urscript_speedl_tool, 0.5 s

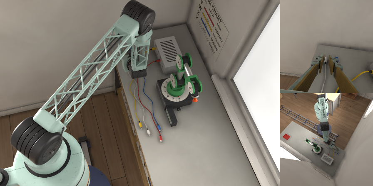R -17 1670 1212, -23 56 80, 96 0 28, 23. Base. Camera 1718, 4 88 47, 100 -5 0

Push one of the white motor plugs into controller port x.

speedl(in_tool([-0.018, 0.002, 0.038, 0.00, 0.00, 0.00]), a=5)
rq_move(222)
set_base([0.000, 0.000, 0.000])
